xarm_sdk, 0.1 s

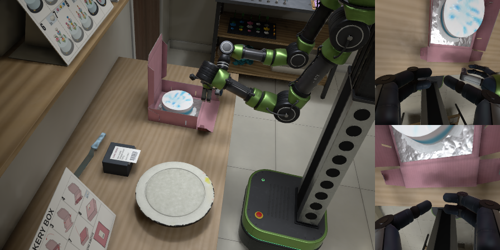R 500 -43 108, -1 21 -98, 3 -98 -21, 19, tips 0 -19 129, 12 18 131, -12 18 130. L 532 104 216, 1 -21 -98, 3 -98 21, 20, tips 0 19 129, 12 -18 131, -12 -18 131. Base. Camera 360 1401 1221, 14 -72 -68, -97 -24 5
right.set_servo_cartesian([500.2, -42.8, 107.8, -168.0, 0.4, 1.6])
right.set_gripper_position(130)
right.move_thumb(0.0, -18.7, 129.0)
right.move_index(11.5, 17.9, 130.6)
right.move_middle(-11.5, 17.6, 130.5)
left.set_servo_cartesian([531.6, 104.5, 215.8, 168.0, -0.1, 1.9])
left.set_gripper_position(136)
left.move_thumb(0.0, 19.1, 129.3)
left.move_index(11.5, -18.0, 130.8)
left.move_middle(-11.5, -18.3, 131.0)
base.move(0.0, 0.0, 0.0)

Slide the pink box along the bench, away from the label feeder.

right.set_servo_cartesian([516.4, -51.9, 107.1, -169.1, -1.0, 1.6])
right.set_gripper_position(157)
right.move_thumb(0.0, -22.6, 129.0)
right.move_index(11.5, 21.0, 130.6)
right.move_middle(-11.5, 21.6, 130.5)
left.set_servo_cartesian([543.8, 105.8, 205.1, 168.9, -1.0, 1.9])
left.set_gripper_position(156)
left.move_thumb(0.0, 22.1, 129.3)
left.move_index(11.5, -21.0, 130.8)
left.move_middle(-11.5, -21.3, 131.0)
base.move(0.0, 0.1, 0.0)
